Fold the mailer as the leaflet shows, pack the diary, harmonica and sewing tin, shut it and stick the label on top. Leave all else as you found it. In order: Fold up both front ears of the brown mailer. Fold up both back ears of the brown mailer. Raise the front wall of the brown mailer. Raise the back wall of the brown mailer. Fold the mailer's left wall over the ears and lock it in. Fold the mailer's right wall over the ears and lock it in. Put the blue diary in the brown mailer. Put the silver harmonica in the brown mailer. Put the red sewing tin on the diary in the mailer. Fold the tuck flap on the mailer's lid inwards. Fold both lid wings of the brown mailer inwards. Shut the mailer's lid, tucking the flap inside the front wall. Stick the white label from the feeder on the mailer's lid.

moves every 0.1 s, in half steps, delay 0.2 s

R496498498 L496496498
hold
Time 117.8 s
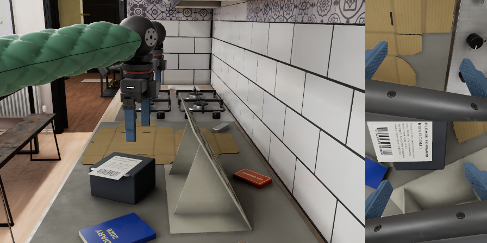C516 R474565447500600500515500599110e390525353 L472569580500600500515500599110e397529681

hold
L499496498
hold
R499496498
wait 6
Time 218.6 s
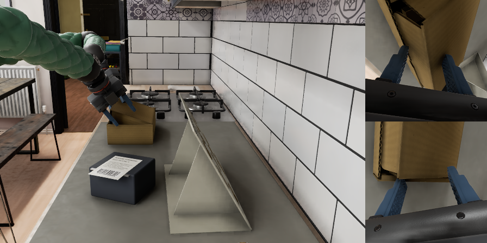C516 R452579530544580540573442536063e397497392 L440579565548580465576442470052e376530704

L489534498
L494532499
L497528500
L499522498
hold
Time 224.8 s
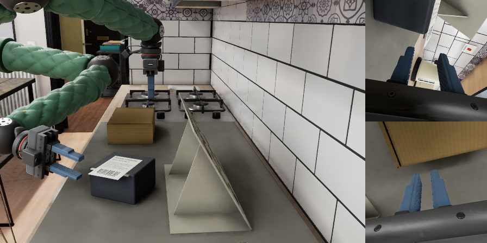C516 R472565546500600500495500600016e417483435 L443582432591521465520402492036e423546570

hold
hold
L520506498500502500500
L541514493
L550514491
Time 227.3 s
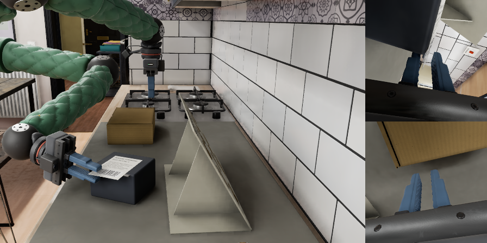C516 R472565546500600500495500600016e416482436 L454584430591521464519402492018e423546571

hold
L497496502500500500497
hold
L498496501500500500497
hold
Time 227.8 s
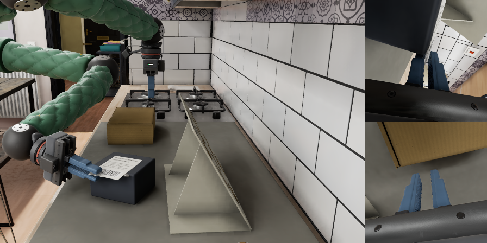C516 R472565546500600500495500600016e416482436 L454585430591521464519402492008e423546571

hold
hold
hold
L498502501498500501500
hold
hold
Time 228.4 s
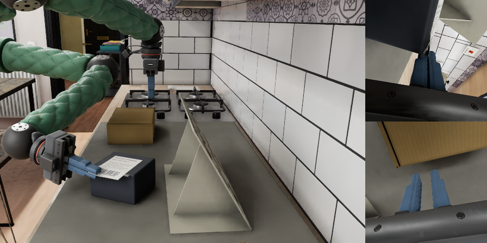C516 R472565546500600500495500600016e416482436 L454584430591520464519402492001e423546571

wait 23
L497498500
L495482493
L492462489
L487438482e500470490
L488426487500502500500
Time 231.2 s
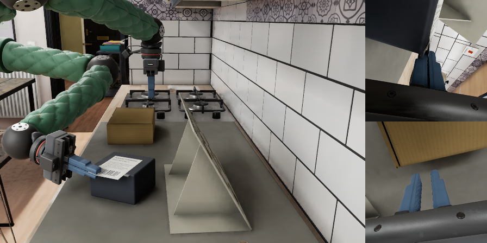C516 R472565546500600500495500600016e416482436 L454583430591520464519402493000e423546570

L490438503500504500500
L493462525501508502500
L497482554501514502500
L496492577501518502500e515486603
L493496593504522502500
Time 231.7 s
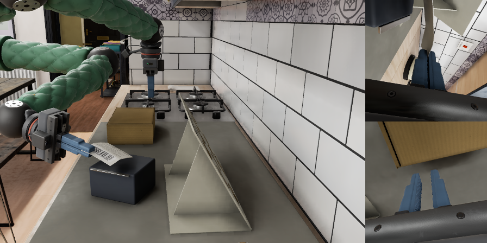C516 R472565546500600501495499600016e416482436 L451570428590521461520402491000e424538572

L491496600504526502500
L488496604504526502500e499486646
L489498609504526502500e490484647
L490498606504526502500e483478648
L490502606505526504500
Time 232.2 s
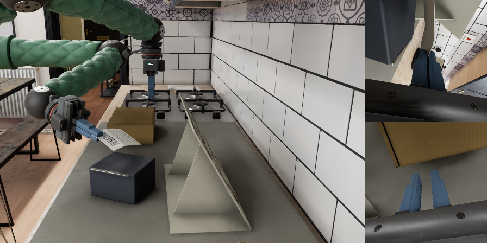C516 R472565546500600500495500600016e416482436 L450569452580524445519403485000e427533604

L491498605505526504500
L491500607505526504500
L490496606504526502500e450476637
L489496609504526502500e442468632
L489498609503526505500e436468624
